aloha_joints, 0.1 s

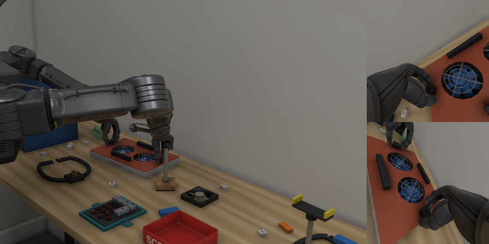R joints 97 22 -121 83 85 -28 23, 593 -25 43, -1 -2 -100, 71 70 -2, 29, tips 13 18 104, 20 60 105, 5 60 106, -8 34 52, -18 33 47. L joints 90 46 -111 110 44 -74 103, 540 205 44, 0 -1 -100, -90 -43 0, 29, tips 12 -19 105, 21 -61 105, 5 -60 105, -8 -35 51, -18 -33 46. Torso joints 672. Base. Camera -202 -1167 629, 59 75 -31, 79 -61 3
[1.577, 0.804, -1.936, 1.922, 0.772, -1.299, 1.794, 0.36, 0.012, -0.019, 0.105, 0.021, -0.061, 0.105, 0.005, -0.060, 0.105, -0.008, -0.035, 0.051, -0.018, -0.033, 0.046, 1.686, 0.386, -2.108, 1.448, 1.483, -0.494, 0.405, 0.37, 0.013, 0.018, 0.104, 0.020, 0.060, 0.105, 0.005, 0.060, 0.106, -0.008, 0.034, 0.052, -0.018, 0.033, 0.047, 0.672, 0.000, 0.000, 0.000]

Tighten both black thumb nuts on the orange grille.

[1.696, 0.653, -2.089, 1.845, 0.937, -1.395, 2.115, 0.37, 0.012, -0.019, 0.105, 0.020, -0.061, 0.105, 0.005, -0.061, 0.105, -0.008, -0.034, 0.054, -0.017, -0.034, 0.049, 1.474, 0.415, -1.773, 1.234, 1.913, -0.745, -0.595, 0.36, 0.013, 0.018, 0.104, 0.020, 0.060, 0.105, 0.005, 0.061, 0.106, -0.008, 0.035, 0.055, -0.018, 0.034, 0.047, 0.672, 0.000, 0.000, 0.000]
